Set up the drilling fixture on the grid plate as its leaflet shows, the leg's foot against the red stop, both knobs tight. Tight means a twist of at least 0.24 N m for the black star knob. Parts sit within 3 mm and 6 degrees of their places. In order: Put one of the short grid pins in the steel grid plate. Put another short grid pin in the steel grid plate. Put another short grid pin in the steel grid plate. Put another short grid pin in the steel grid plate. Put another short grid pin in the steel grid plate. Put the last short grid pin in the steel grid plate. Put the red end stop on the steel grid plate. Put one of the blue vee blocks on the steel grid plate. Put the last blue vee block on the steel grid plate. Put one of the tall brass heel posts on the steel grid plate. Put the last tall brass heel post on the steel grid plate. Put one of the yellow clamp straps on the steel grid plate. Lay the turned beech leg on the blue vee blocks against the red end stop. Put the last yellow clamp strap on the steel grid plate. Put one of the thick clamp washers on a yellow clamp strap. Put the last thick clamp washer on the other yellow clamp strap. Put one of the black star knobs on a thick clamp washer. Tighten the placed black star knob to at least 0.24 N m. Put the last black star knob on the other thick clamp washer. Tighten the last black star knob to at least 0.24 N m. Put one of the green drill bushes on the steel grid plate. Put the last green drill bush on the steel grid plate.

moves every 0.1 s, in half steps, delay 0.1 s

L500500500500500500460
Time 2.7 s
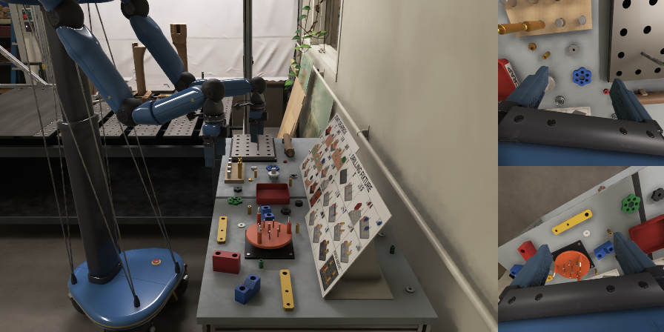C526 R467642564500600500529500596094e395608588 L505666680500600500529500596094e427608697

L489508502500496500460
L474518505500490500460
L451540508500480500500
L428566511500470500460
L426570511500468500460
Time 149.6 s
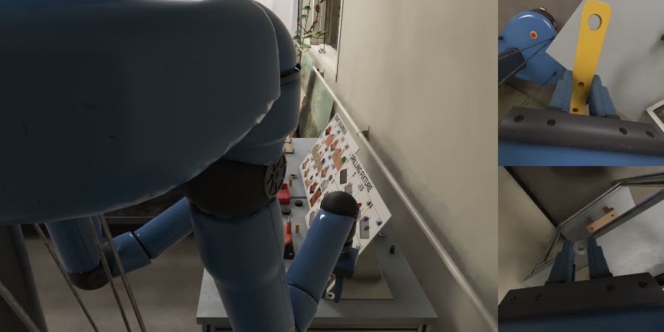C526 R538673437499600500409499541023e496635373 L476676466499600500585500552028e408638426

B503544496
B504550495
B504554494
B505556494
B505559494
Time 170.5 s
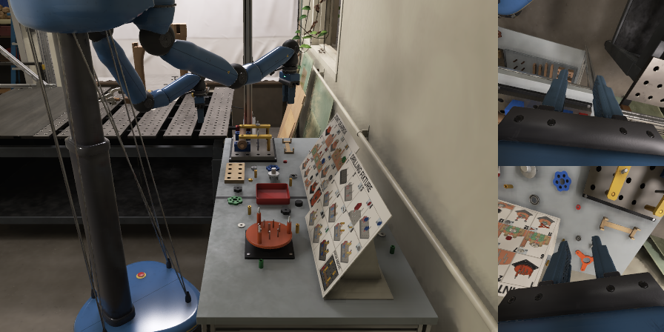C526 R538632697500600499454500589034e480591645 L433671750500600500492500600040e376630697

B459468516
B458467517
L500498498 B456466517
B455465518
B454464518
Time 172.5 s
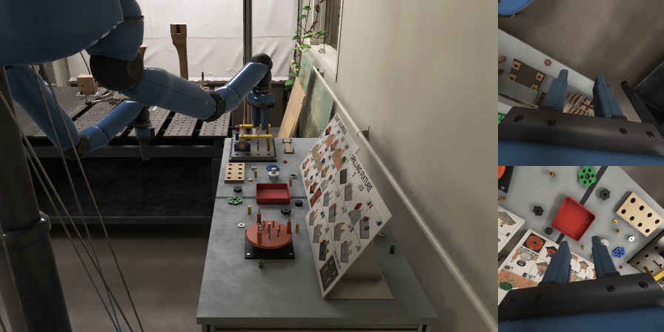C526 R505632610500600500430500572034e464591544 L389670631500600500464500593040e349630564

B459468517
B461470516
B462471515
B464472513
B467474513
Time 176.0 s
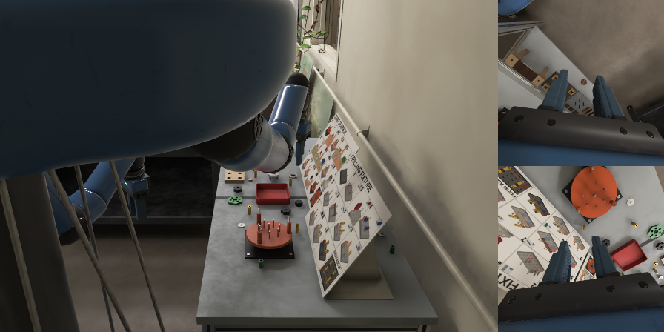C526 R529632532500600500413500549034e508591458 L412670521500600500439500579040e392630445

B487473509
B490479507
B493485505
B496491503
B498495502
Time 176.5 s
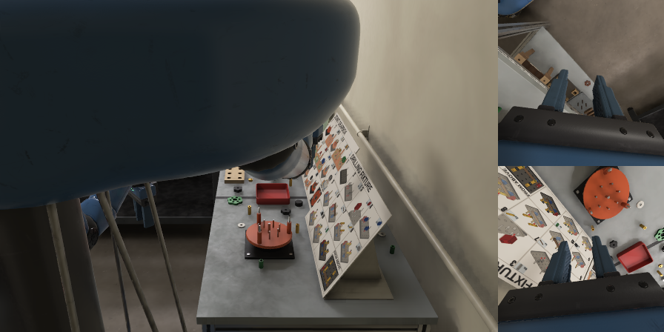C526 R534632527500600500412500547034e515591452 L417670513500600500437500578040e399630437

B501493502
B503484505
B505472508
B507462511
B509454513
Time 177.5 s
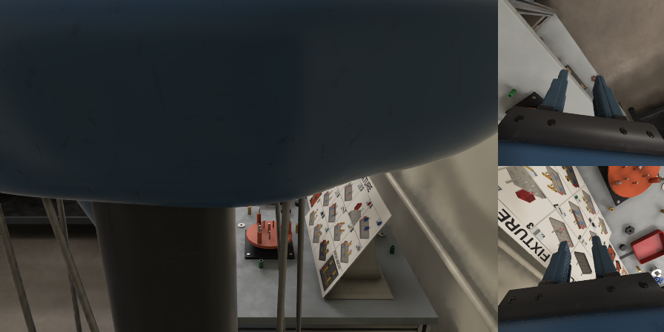C526 R564632535500600500408500539034e552591459 L449670510500600500431500572040e438630433

B512438519
B511442518
B510447515
B509454513
B507463512
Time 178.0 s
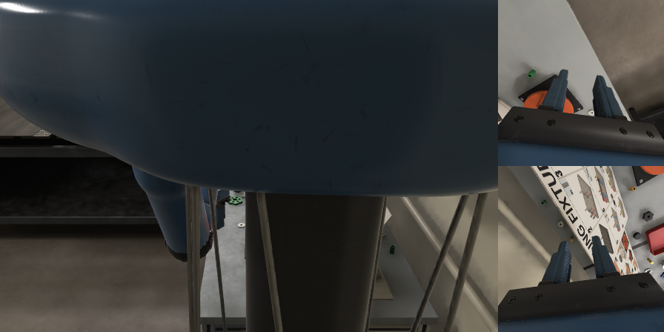C526 R585632543499600500406500533034e578591465 L472670510500600500426500567040e466630432

B505473509
B503482505
hold
B501498501
hold
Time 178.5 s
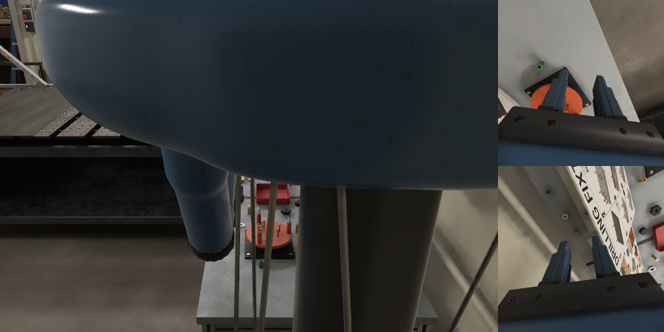C526 R590632545500600500405500531034e584591468 L477670510500600500425500566040e473630433

B500498501
B500497500
B501496501
B501495501
B501494502
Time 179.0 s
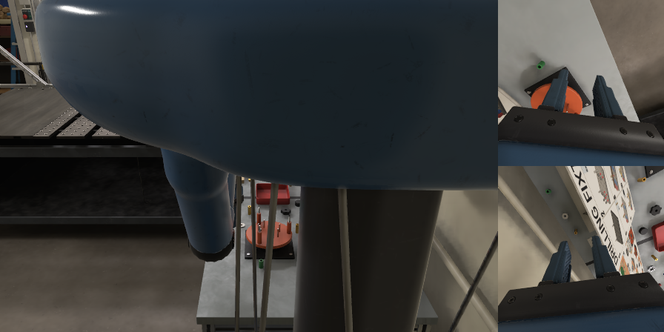C526 R591632546500600500405500531034e586591468 L479670510500600500425500566040e475630433

B501494502
B501493502
B501492502
B502492503
B502492503
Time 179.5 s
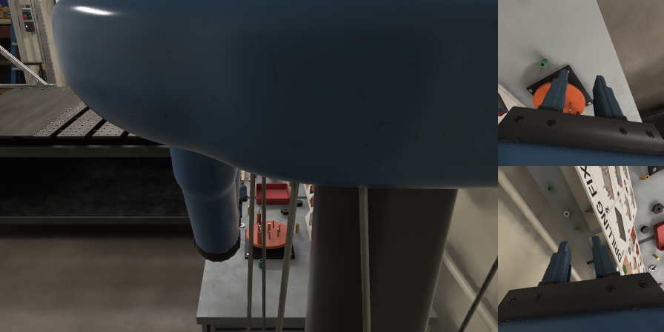C526 R593632547500600500405500530034e589591469 L481670510500600500424500565040e478630433

B502491502
B502490502
B502490503
B501490504
B501490503
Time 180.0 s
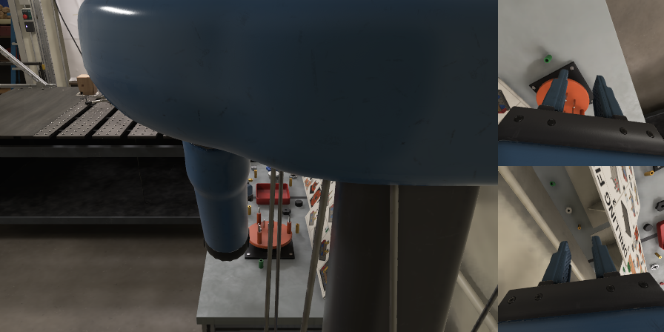C526 R597632548500600500404500529034e593591471 L485671511500600500423500564040e483630433

B502490503
B502490503
B502490503
B502490503
B502490503
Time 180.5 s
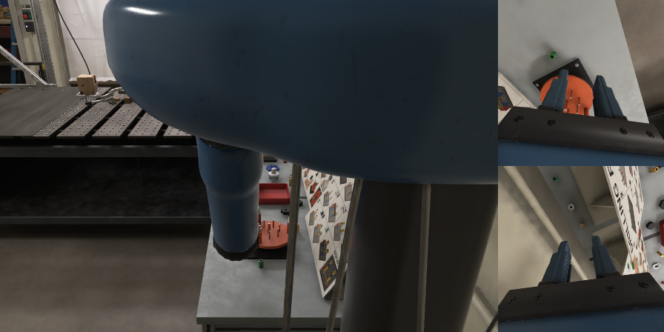C526 R600632550500600500404500528034e598591472 L489670511500600500422500563040e488630433

B502490503
B502491503
B501491502
B501492502
B501493502
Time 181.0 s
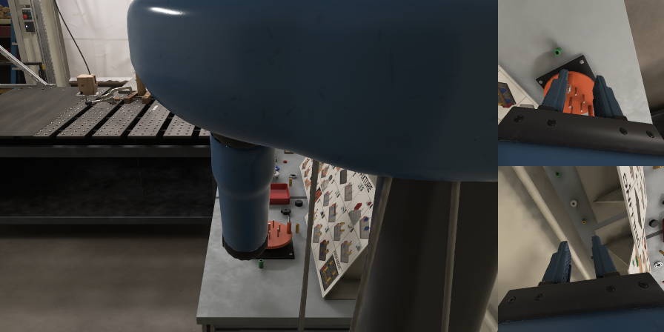C526 R604632551500600500404500527034e602591474 L493670511500600500422500562040e492630433

B501493502
B501493502
B501495502
B501496501
B501496501
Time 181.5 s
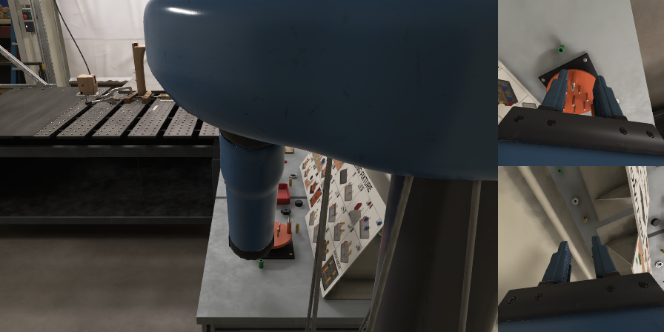C526 R606632552500600500404500526034e605591475 L495670512500600500421500562040e495630434

B501497501
B500498501
hold
hold
hold
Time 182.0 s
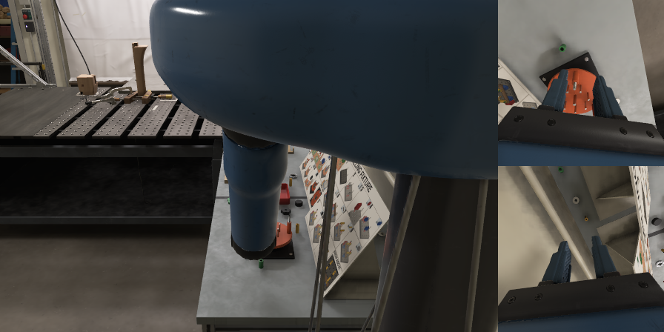C526 R606632553500600500403500526034e605591475 L496670512500600500421500562040e496630434

hold
hold
hold
hold
hold
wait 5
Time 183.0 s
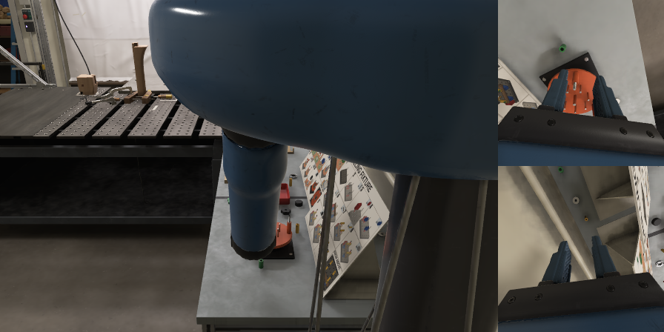C526 R606632553500600500403500526034e605591475 L496670512500600500421500562040e496630434

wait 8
R498522489 L492482498
R494548478 L482462500502500500500
R494566472500502500500 L471434504516500501500
R494570472 L459414508528500502500
R496544481 L462426504526500502500
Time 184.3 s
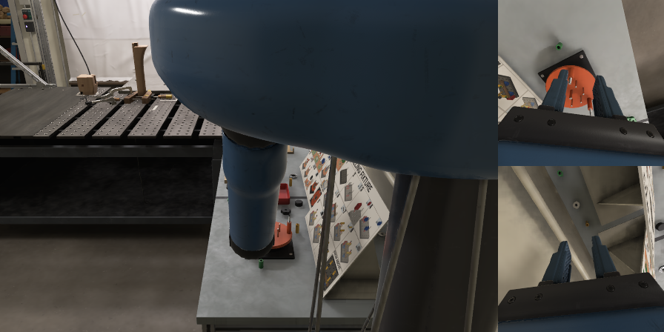C526 R605643548500600500404500527034e605601469 L491659512499600509421494561040e494631432

L472450504518500502500
L485476503508500502500
R500500502
hold
hold
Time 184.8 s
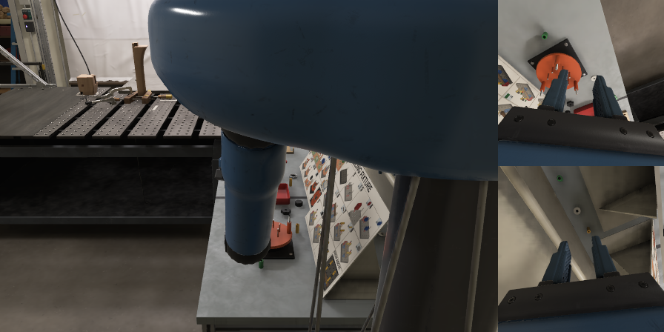C526 R605647547500600500404500527034e604602468 L486650513498598520421487560040e493631432

hold
hold
hold
R498498500
hold
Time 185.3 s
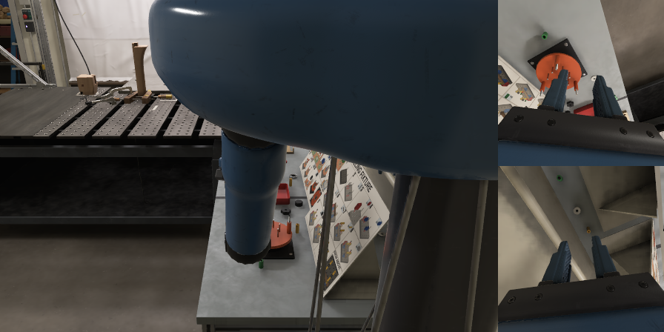C526 R605647546500600500404500527034e604602468 L486650513498598520421487560040e493631432

R500498500
hold
hold
R500502498 L500502500
R500512498e500514500 L500512500e500514498
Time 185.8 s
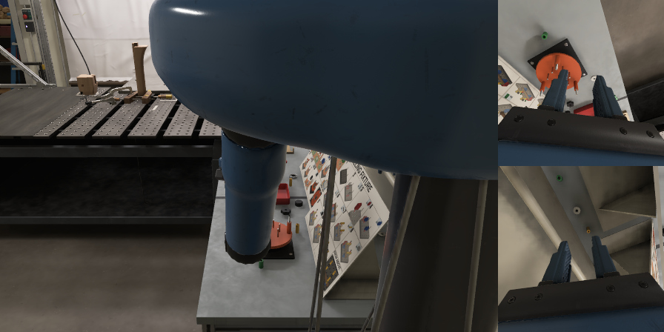C526 R605647547500600500404500527034e604602468 L486651513498598520421487560040e493631432

R500526500e500528500 L500526500e500528498
R500538500e500538500 L500538500e500538498
R500548502e500540500 L500546500e501542496
R500550500e500542500 L500548500e501544494
R500542500e500542500 L500544500e500542498
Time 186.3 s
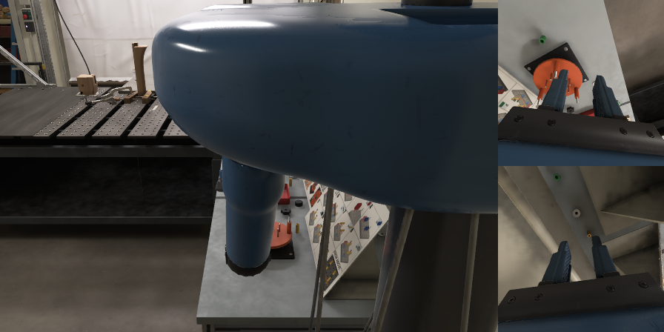C526 R605658547500600500404500527034e604612468 L486662513498598520421487560040e493641431

R500540498e500542500 L500542498e500542498
R500540498e500542500 L500540498e500542498
R500538500e500540500 L500538500e500540500
R500536500e500538500 L500536500e500540500
R500538500e500540500 L498538500e500540498
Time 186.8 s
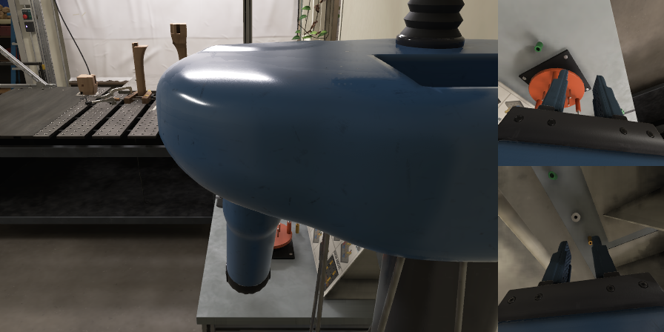C526 R605669547500600500404500527034e604624468 L486673513498598520421487560040e493652431

R500540500e500540500 L498540500e500540498
R500540500e500540500 L500538498e500540498
R500536498e500540500 L500536498e500540500
R500528498e500538502 L500528500e499538504
R500516500e500526502 L500514500e499526504
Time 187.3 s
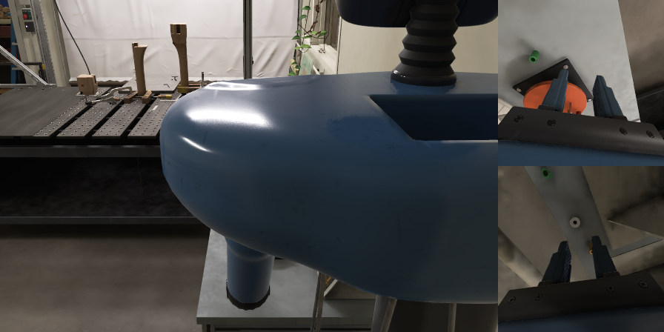C526 R605680546500600500404500527034e604635468 L486683513498598519421487560040e493663431

L500504500
hold
hold
hold
hold
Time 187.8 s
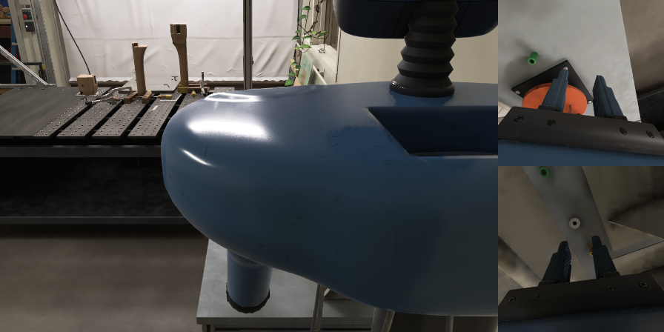C526 R605680547500600500404500527034e604636468 L486684513498598520421487560040e493664432

R503498495500488500506
R506496489500476500500
R511496486500468500500
R512498484500466500500
R506502489500478500500
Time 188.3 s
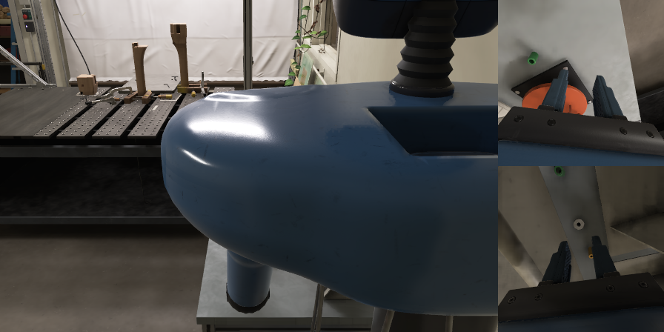C526 R607680544500600500400500505040e605639466 L486684513498598519421487560040e493664432

R503506497
R500506500
hold
hold
hold
R500520498
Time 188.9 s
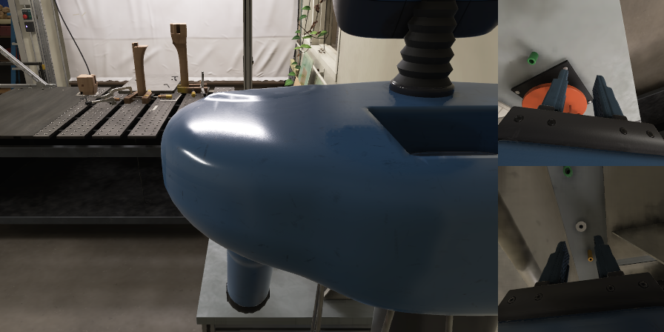C526 R607681544500600500400500501040e606639465 L486684513498598519421487560040e493664432

R500544500
R500564500
R500574500
R500574500
R500560500
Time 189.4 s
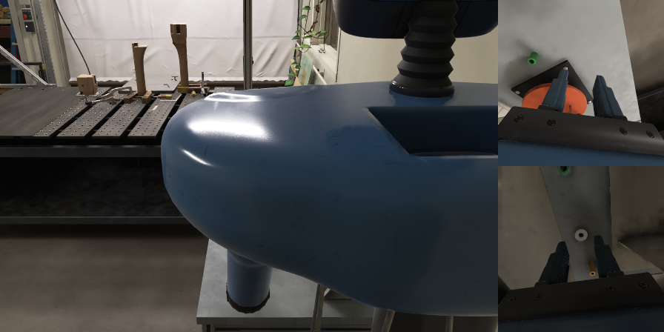C526 R607696543500600500400500502040e605641464 L486684513498598520421487560040e493664432

R500538500
R500518500
hold
hold
R500498498500500500460
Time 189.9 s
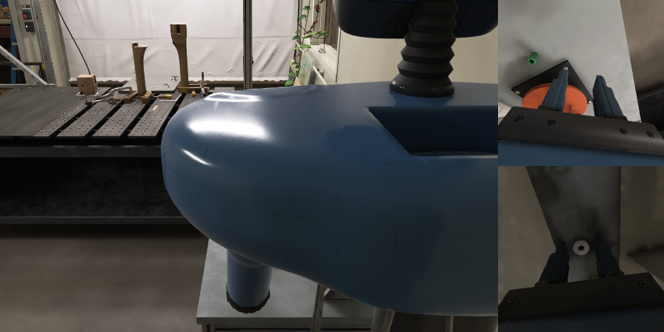C526 R607704544500600500400500502040e606641464 L486684513498598520421487560040e493664432

R500500498
R500500500
hold
hold
hold
